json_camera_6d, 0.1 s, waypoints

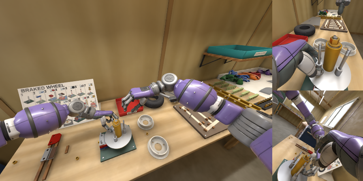R -32 87 431, -52 77 37, -82 -33 -47, 26, tips 15 26 124, 24 67 125, 6 68 125, -10 40 66. L -128 211 520, 44 89 16, -65 43 -63, 27, tips 15 -25 124, 24 -68 126, 6 -68 125, -10 -40 66. Base. Head 1 33. Camera 1371, 0 -84 -54
{"right": {"position": [-0.032, 0.087, 0.431], "rotation": [0.236, 0.545, -0.804, -0.820, -0.333, -0.466], "gripper": 0.026, "thumb": [0.015, 0.026, 0.124], "index": [0.024, 0.067, 0.125], "middle": [0.006, 0.068, 0.125], "ring": [-0.010, 0.040, 0.066]}, "left": {"position": [-0.128, 0.211, 0.520], "rotation": [0.626, -0.172, -0.761, -0.647, 0.431, -0.629], "gripper": 0.027, "thumb": [0.015, -0.025, 0.124], "index": [0.024, -0.068, 0.126], "middle": [0.006, -0.068, 0.125], "ring": [-0.010, -0.040, 0.066]}, "base": [0.000, 0.000, 0.000], "head": [0.020, 0.573]}

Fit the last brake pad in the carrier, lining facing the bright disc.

{"right": {"position": [-0.032, 0.087, 0.432], "rotation": [0.236, 0.549, -0.802, -0.818, -0.332, -0.469], "gripper": 0.025, "thumb": [0.015, 0.026, 0.124], "index": [0.024, 0.068, 0.126], "middle": [0.006, 0.068, 0.125], "ring": [-0.010, 0.041, 0.065]}, "left": {"position": [-0.128, 0.213, 0.521], "rotation": [0.625, -0.172, -0.761, -0.647, 0.431, -0.629], "gripper": 0.027, "thumb": [0.015, -0.025, 0.124], "index": [0.024, -0.068, 0.126], "middle": [0.006, -0.068, 0.125], "ring": [-0.010, -0.041, 0.065]}, "base": [0.000, 0.000, 0.000], "head": [0.022, 0.570]}
